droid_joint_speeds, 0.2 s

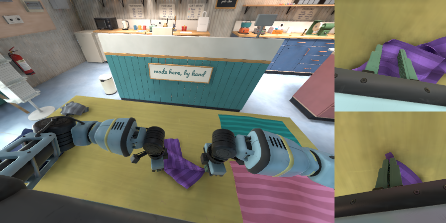R joints 89 38 -89 118 68 -87 -17, 388 -136 842, 0 0 -100, -99 -13 0, 2. L joints 90 30 -93 115 67 -85 14, 377 86 825, 0 -1 -100, 95 31 -1, 32. Torso joints 448. Base. Head 9 43. Camera 171 12 1368, 72 11 -68, 15 -99 0

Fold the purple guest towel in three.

[0.00, 0.00, 0.00, 0.00, 0.00, 0.00, 0.00, 1.00, -0.05, 0.01, -0.04, -0.04, -0.07, 0.05, -0.03, 0.71, 0.000, 0.000, 0.000, 0.00, 0.00, 0.00]
